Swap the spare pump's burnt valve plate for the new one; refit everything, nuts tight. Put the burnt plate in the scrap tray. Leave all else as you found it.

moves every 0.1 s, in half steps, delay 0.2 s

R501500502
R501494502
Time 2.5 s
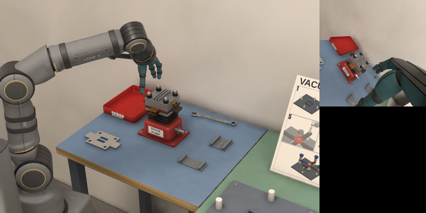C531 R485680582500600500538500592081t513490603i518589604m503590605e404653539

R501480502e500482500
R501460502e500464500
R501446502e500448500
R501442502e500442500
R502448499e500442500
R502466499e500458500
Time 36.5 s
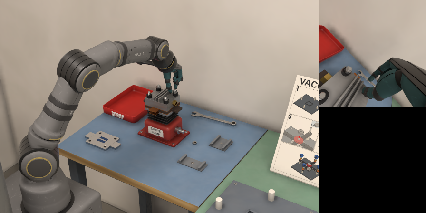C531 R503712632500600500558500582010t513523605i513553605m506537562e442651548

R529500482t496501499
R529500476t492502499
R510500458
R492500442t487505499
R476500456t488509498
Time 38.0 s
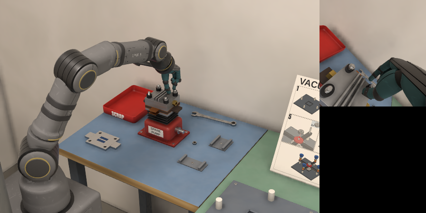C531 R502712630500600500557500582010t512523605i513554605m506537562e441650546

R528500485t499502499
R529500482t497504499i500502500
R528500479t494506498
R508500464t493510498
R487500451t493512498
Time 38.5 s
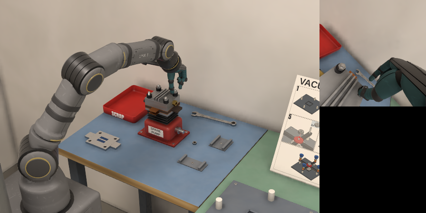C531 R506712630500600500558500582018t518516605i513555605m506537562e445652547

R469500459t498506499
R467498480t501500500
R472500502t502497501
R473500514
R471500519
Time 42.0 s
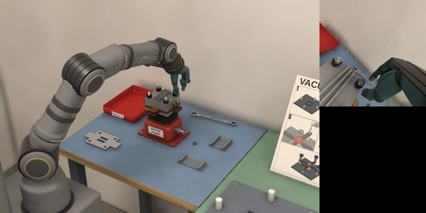C531 R508712626500600500558500582011t511522604i513555605m506537562e445652545

Rt504499500
Rt502499500
hold
R495500494
R484500485
R477500482
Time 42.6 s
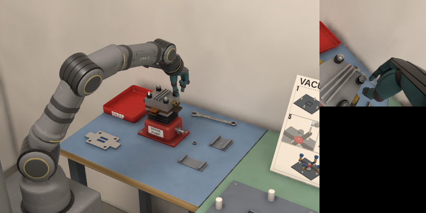C531 R508712625500600500558500582010t512523604i513555605m506537562e444651544

R473498493
R473500503
R475500513
R473500519
R469498523
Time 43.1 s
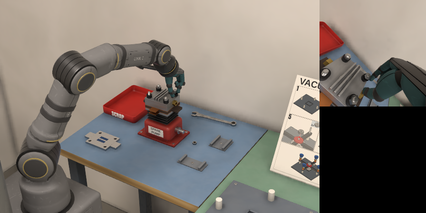C531 R504712623500600500558500582011t512523604i512557605m506537562e441649542

R478498534i501495500
R503500547i502491499
R528500547i501492499
R536500532i500498499
R532500508i500501500
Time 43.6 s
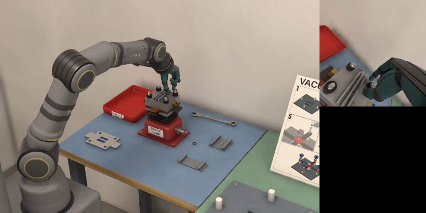C531 R501711629500600500558500582011t512523604i513555605m506537562e440649545

R528500489
R529500482t498501500
R530500480t495501500
R521500469t491502500
R501500449t490504500
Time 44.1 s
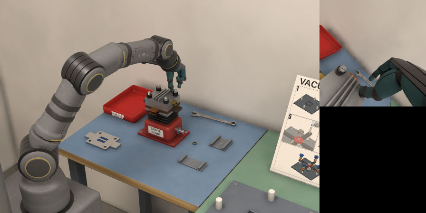C531 R506712631499600500557500582013t521521605i513555605m506537562e445652547

R481500449t489508499
R468500468t496505499
R468500492t500501499
R474500510t502500500
R474500516i500498500
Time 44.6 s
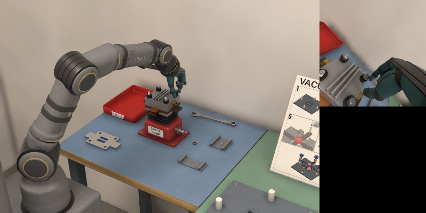C531 R504712623500600500558500582010t510524604i513556605m506537562e441649543

R471498518t502499500
R481498531i501493499
R505500546i502490498
R528500547i501490498
R535500530i501497499
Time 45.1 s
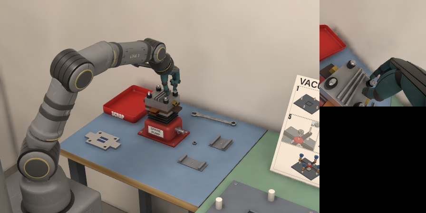C531 R500711627500600500558500582012t513523604i512558606m506537562e439648544

R532500508i500501500
R526500490i500503501
R528500485t497502500
R531500482
R520500471t492506499
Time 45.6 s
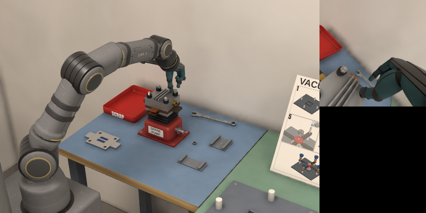C531 R505711631499600500557500582014t518520605i513555605m506537562e445652547

R498498452t491510499
R477500453t494510498
R466498469t500502500
R468500492t503499500
R474500510
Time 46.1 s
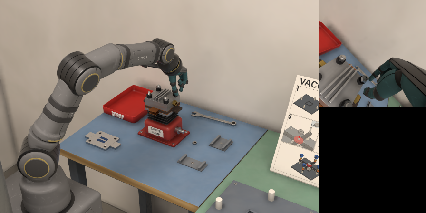C531 R506711624500600500558500582009t510525604i513556605m506537562e443650544

R472500517
R470500520i501496499
R483500530t500499500i501492499
R505500546i502490498
R528500547i501491498
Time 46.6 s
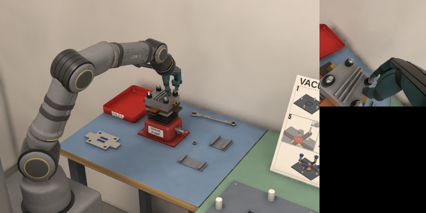C531 R501711626500600500558500582013t513524604i512562606m506537562e439648543

R535500530i500498499e541526519
R532500508i500501501
R526498490i500503501
R528498483i500502501
R530500480t495502500
